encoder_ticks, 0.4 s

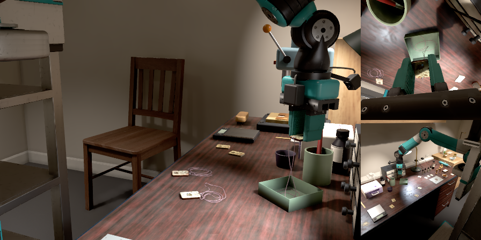R joints -26 68 67 0 45 -25, 754 149 130, 0 -1 -100, 77 -64 0, 25. Torso joints 768. Camera 792 -555 309, -38 90 -23, 92 39 0
1757,2823,2815,2053,2558,1762,25,768

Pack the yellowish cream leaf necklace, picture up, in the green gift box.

1766,2915,2804,2052,2476,1754,15,768
